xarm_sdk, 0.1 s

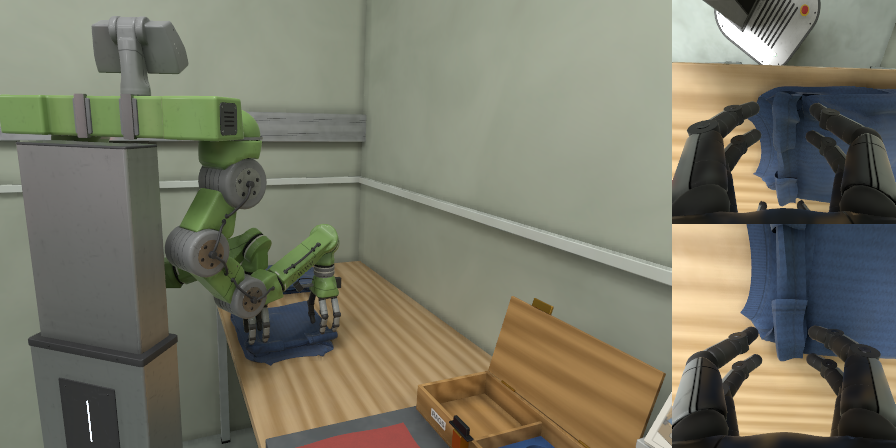R 364 -325 72, 0 0 -100, 76 65 0, 55, tips 19 -36 147, 18 35 147, -18 35 146, -18 -36 147. L 243 -167 72, 0 0 -100, 80 60 0, 55, tips 18 36 147, 18 -35 147, -18 -36 147, -18 36 146. Base. Camera -827 -699 650, 94 27 -22, 28 -96 2
right.set_servo_cartesian([364.3, -325.4, 71.9, 179.9, 0.0, 130.4])
right.set_gripper_position(373)
right.move_thumb(18.7, -35.9, 146.9)
right.move_index(18.4, 35.4, 146.8)
right.move_middle(-18.4, 35.3, 146.5)
right.move_ring(-18.4, -35.7, 146.8)
left.set_servo_cartesian([243.0, -167.5, 71.9, 179.9, 0.2, 127.0])
left.set_gripper_position(373)
left.move_thumb(18.5, 35.9, 146.7)
left.move_index(18.4, -35.5, 146.7)
left.move_middle(-18.4, -35.9, 146.8)
left.move_ring(-18.4, 35.6, 146.4)
base.move(0.0, 0.0, 0.0)

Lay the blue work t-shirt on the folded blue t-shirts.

right.set_servo_cartesian([368.4, -323.2, 86.1, 179.9, -0.1, 133.4])
right.set_gripper_position(377)
right.move_thumb(18.7, -35.4, 146.9)
right.move_index(18.4, 34.9, 146.8)
right.move_middle(-18.4, 34.9, 146.5)
right.move_ring(-18.4, -36.1, 146.9)
left.set_servo_cartesian([247.0, -165.2, 85.3, 179.9, 0.0, 126.9])
left.set_gripper_position(376)
left.move_thumb(18.5, 35.6, 146.8)
left.move_index(18.4, -35.2, 146.8)
left.move_middle(-18.4, -35.4, 146.8)
left.move_ring(-18.4, 36.0, 146.5)
